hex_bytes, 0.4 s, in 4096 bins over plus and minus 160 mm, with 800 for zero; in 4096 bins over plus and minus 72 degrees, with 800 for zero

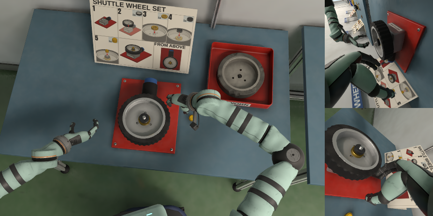R 54 1162 401, -1 100 1, -83 -1 55, 48, tips 13 9 104, 20 70 105, 5 69 105. L -285 1142 333, -5 57 82, -100 1 -7, 64, tips 13 -1 104, 17 -78 105, 4 -77 105. Base. Camera 1324, 0 95 33, 100 0 0

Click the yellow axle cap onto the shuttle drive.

5CC5DBA8880780583B664800800800800800800800800800800800800800800800357800800800800800800800800800800800800
